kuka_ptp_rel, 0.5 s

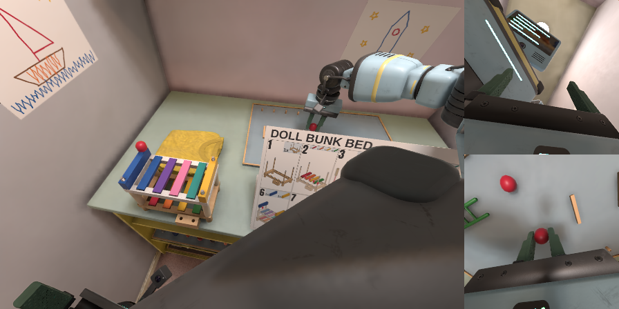R joints 113 72 -109 75 -85 72 -126, 475 -582 71, 0 0 -100, 79 61 0, 26. L joints 1 6 -28 126 164 -72 26, 225 92 306, 0 -20 98, 77 63 13, 110. Torso joints 442. Base. Head -30 50. Camera 160 -39 550, 56 -32 -76, -50 -87 0

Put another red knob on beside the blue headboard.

R: PTP_REL {A1 3.52, A2 -13.26, A3 0.61, A4 3.21, A5 -0.09, A6 3.57, A7 -4.31}
R: GRIP(0.0)
L: PTP_REL {A1 0.09, A2 -0.01, A3 -0.05, A4 0.28, A5 -0.08, A6 0.22, A7 0.04}
SET_torso({t1 -1.1})
